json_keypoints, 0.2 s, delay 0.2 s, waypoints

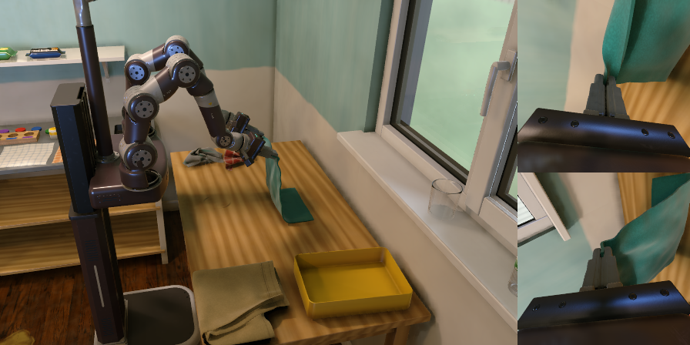R 532 -94 306, 87 17 -47, -49 10 -87, 3. L 536 128 284, 87 -11 -47, -48 -7 -87, 6. Base. Camera 124 -1555 1074, 21 85 -49, 97 -23 1
{"right": {"points": [428.0, -114.5, 362.9, 537.6, -94.9, 316.6, 526.2, -92.7, 296.4]}, "left": {"points": [431.5, 141.7, 341.0, 529.9, 127.5, 272.6, 542.5, 129.2, 295.4]}, "base": [0.0, 0.0, 0.000]}

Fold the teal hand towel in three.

{"right": {"points": [389.1, -115.4, 326.9, 496.6, -95.4, 276.2, 484.7, -93.2, 256.8]}, "left": {"points": [394.3, 141.9, 307.8, 487.6, 126.9, 232.5, 502.4, 128.7, 255.6]}, "base": [0.0, 0.0, 0.001]}
